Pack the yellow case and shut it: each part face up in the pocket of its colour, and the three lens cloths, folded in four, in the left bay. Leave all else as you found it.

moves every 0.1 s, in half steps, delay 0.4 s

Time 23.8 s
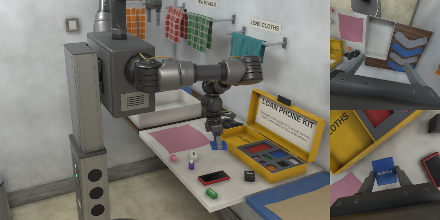C523 R562700618521598502510500401056e578597577 L480586754500600500456500590110e422520727

R582498477501484498500
R582498477501484498500
R583498475500482500500e499506456
R583498475500482500500e499514461
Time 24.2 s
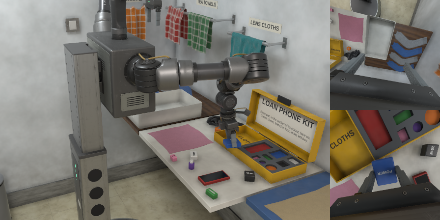C523 R578696614520598504521500402056e580593564 L480586753500600500456500590110e422520727

R583500475500484500500e499512469
R580500476501484498500e499506481
R564498481501486498500
R545498486499490497500
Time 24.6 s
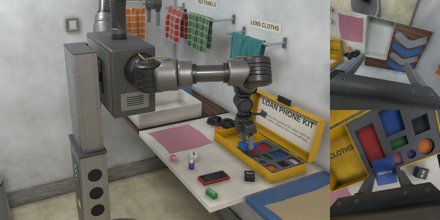C523 R595696609519598507533500406056e580593554 L480586754500600500456500590110e422520727

R523498492
R507498499500498500500
hold
hold
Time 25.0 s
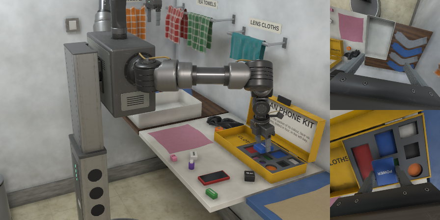C523 R610696604518598509543501410056e580595549 L480586753500600500456500590110e422520727

R498500499
hold
hold
R498500499
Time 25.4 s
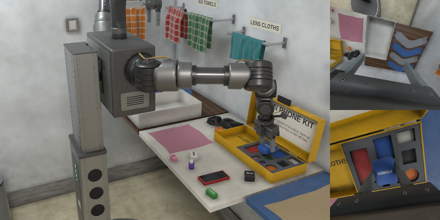C523 R613696603518598510546500411056e580595549 L480586754500600500456500590110e422520727

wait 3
R511500501
R524504507
R537510512
R544512516
R551514515
R548516516
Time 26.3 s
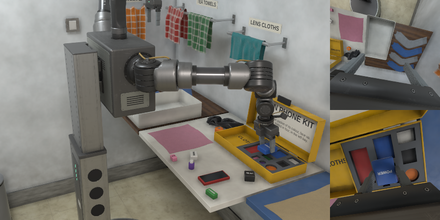C523 R614697603518598510545500411056e580595549 L480586754500600500456500590110e422520727

R537514512
R525512509
hold
R503502502
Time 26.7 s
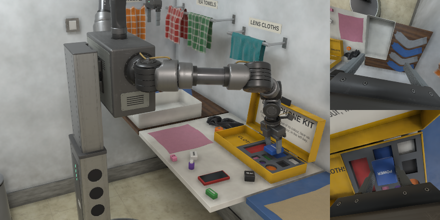C523 R622699606518598510546500411056e580599556 L480586754500600500456500590110e422520727

hold
hold
hold
hold
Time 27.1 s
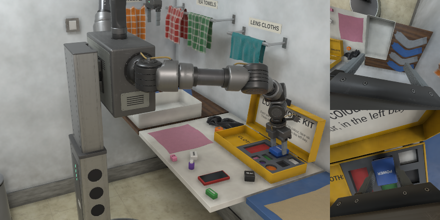C523 R628702608518598510545500411056e580602562 L480586754500600500456500590110e422520727

hold
R501496498
hold
R500498500
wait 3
R500502500
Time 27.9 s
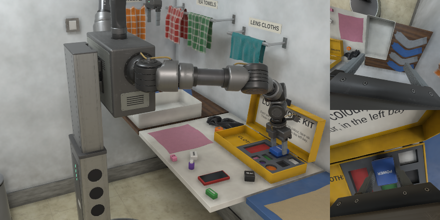C523 R628702608518598510545500411056e580602562 L480586754500600500456500590110e422520727

R500504500
R500508500
R500508500
R500510500
R500510500
R500508500
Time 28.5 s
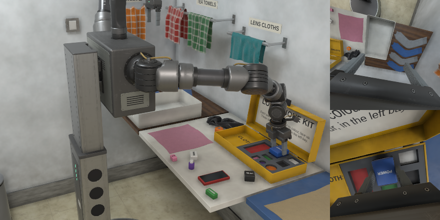C523 R628702608518598510545500411056e580602562 L480586754500600500456500590110e422520727

R500504500
hold
hold
hold
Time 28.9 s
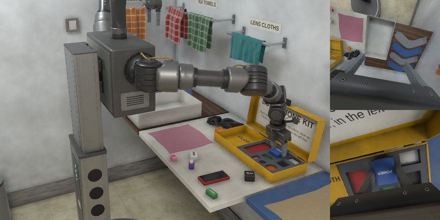C523 R628705608518598510545500411056e580604563 L480586754500600500456500590110e422520727

R500500500500500500513
hold
hold
hold
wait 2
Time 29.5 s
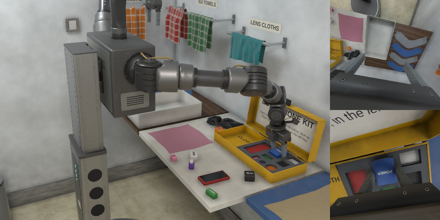C523 R629705608518598510545500411056e580605563 L480586754500600500456500590110e422520727

R493484496
R482468492
R463458488
R446460486
R448468487e498462462
R460480489e499474474
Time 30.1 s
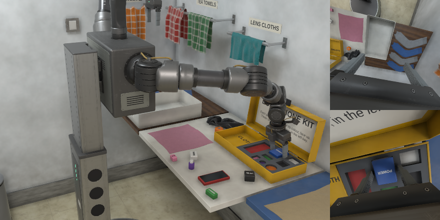C523 R628704608518598509545500411069e580604562 L480586754500600500456500590110e422520727

R480492495
hold
hold
R498500499
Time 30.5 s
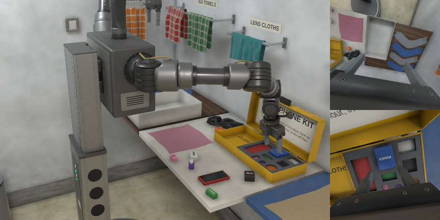C523 R619697606519598510546500411069e580596553 L480586753500600500456500590110e422520727

hold
hold
R480498503501504498500
R459498507500508496500
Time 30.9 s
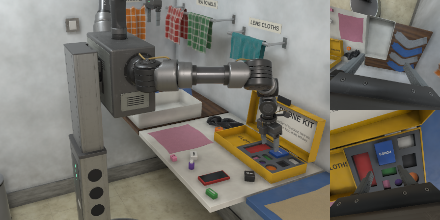C523 R617696605518598510545500411069e580595552 L480586754500600500456500590110e422520727

R434498511500512496500
R417498513501516494500
R407498514501518494500
R405498513501518494500
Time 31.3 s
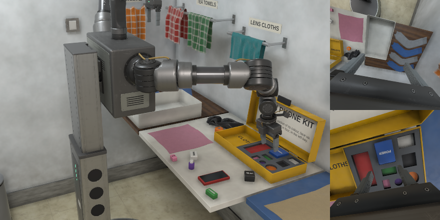C523 R615695605519598510545500410069e580595551 L480586754500600500456500590110e422520727

R407498514501516494500
R408498513501516494500e502498549
R407498514501518494500e500498562
R408498513501518494500e496498576 Le500500500
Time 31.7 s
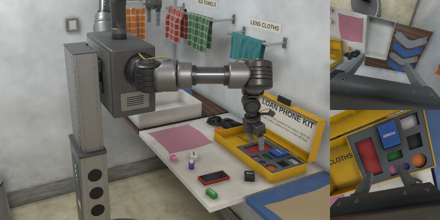C523 R600695607524597508535499406069e580595550 L480586754500600500456500590110e422520727

R407498514501518494500e492502592
R408500513501518494500e485502609
R412498514501518494500e472484631
R405504513501518494500e454472655
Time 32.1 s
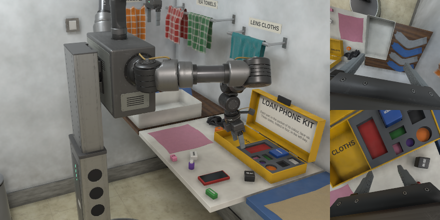C523 R581694610530595506523499403069e580595559 L480586753500600500456500590110e422520727

R408510513500516496500e439482658
R407520510499512497500e425500653
R411532507e417516639
R416540506500502500500
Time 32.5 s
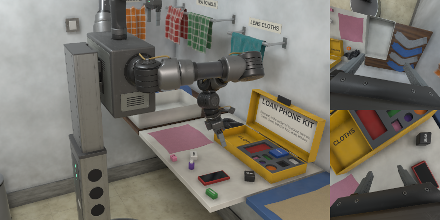C523 R562694613535594504512500401069e577594581 L480586753500600500456500590110e422520727

R436534503
R452526503
R477514501
R491506500
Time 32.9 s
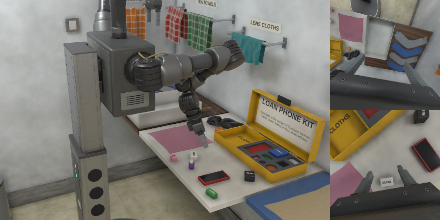C523 R543698615537593501504500400069e562593612 L480586754500600500456500590110e422520727

hold
hold
hold
R500510500
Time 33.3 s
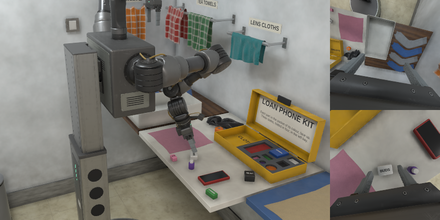C523 R533704616537593501504500400069e553601624 L480586754500600500456500590110e422520727

R502524501
R501538503500502500500
R501544503
R499538502
R500528500
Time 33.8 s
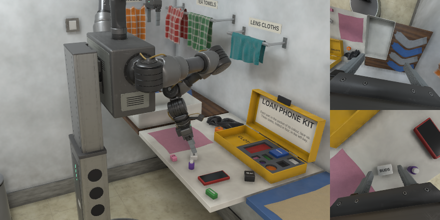C523 R533705616537593501504500400069e553602624 L480586754500600500456500590110e422520727

R500514500
hold
hold
R500500500500500500495
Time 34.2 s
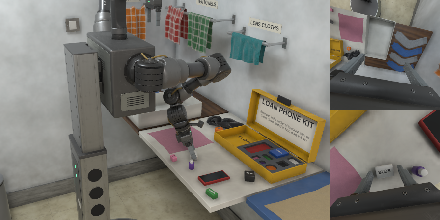C523 R533713616537593501503500400069e553609622 L480586754500600500456500590110e422520727

hold
hold
R500498500500500500495
hold
R500500500500500500495
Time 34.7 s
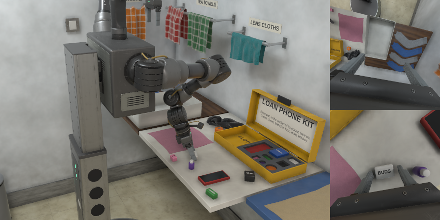C523 R533714616537593501503500400067e553611622 L480586754500600500456500590110e422520727

hold
R500500500500500500495
hold
R500500500500500500495
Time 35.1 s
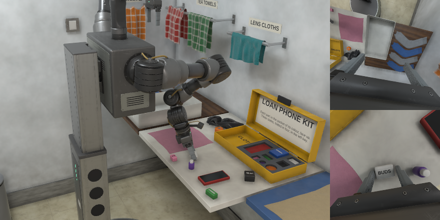C523 R533714616537593501503500400054e553611622 L480586754500600500456500590110e422520727

hold
R498500499500500500495
hold
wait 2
R502478501
